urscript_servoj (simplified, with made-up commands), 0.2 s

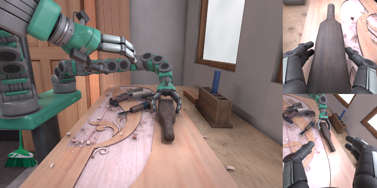R joints 47 16 5 11 55 34 -39, 652 -519 298, 52 72 -46, 84 -35 41, 82, tips 0 -51 146, 12 49 147, -12 49 147. L joints -32 29 12 -1 52 30 10, 805 -258 75, -2 -81 -59, -100 2 0, 83, tips 0 51 146, 12 -50 147, -12 -50 147. Camera 756 -955 333, -9 96 -26, 100 9 -1
right: servoj([0.8198, 0.2769, 0.0789, 0.1988, 0.9537, 0.6016, -0.6758])
right: rq_move(89)
right: set_thumb([0.000, -0.051, 0.146])
right: set_index([0.012, 0.049, 0.147])
right: set_middle([-0.012, 0.049, 0.147])
left: servoj([-0.5555, 0.5106, 0.2068, -0.0223, 0.9158, 0.5158, 0.1694])
left: rq_move(86)
left: set_thumb([0.000, 0.051, 0.146])
left: set_index([0.012, -0.050, 0.147])
left: set_middle([-0.012, -0.050, 0.147])

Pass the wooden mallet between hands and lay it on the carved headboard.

right: set_thumb([0.000, -0.050, 0.146])
right: set_index([0.012, 0.048, 0.146])
left: servoj([-0.5312, 0.5021, 0.1989, -0.0340, 0.9080, 0.5328, 0.2190])
left: rq_move(85)
left: set_thumb([0.000, 0.052, 0.146])
left: set_index([0.012, -0.051, 0.147])
left: set_middle([-0.012, -0.051, 0.147])
